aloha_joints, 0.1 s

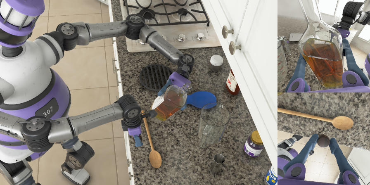R joints 97 -11 -95 53 -84 79 -161, 554 129 995, 12 13 -99, 71 -71 -1, 34. L joints 71 65 -75 75 -9 63 -67, 584 318 1080, 30 -95 -6, -85 -30 44, 98. Torso joints 232. Camera 1017 -504 2171, -39 53 -75, 79 61 2
[1.235, 1.127, -1.310, 1.308, -0.154, 1.095, -1.171, 0.98, 1.688, -0.197, -1.660, 0.917, -1.462, 1.386, -2.815, 0.34, 0.232]

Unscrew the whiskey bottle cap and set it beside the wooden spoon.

[1.248, 1.076, -1.317, 1.206, -0.127, 1.142, -1.080, 0.88, 1.638, -0.204, -1.682, 0.905, -1.496, 1.344, -2.822, 0.25, 0.233]
